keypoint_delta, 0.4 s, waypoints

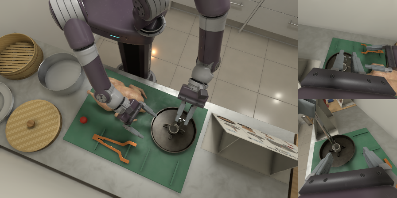R 8 743 144, 70 57 -43, -52 -1 -85, 94. L 138 651 148, -31 60 -74, -92 0 39, 25. Base. Camera 891, 2 94 33, 100 -2 0

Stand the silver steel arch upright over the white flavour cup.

L499507501510500495492500503 B500500500
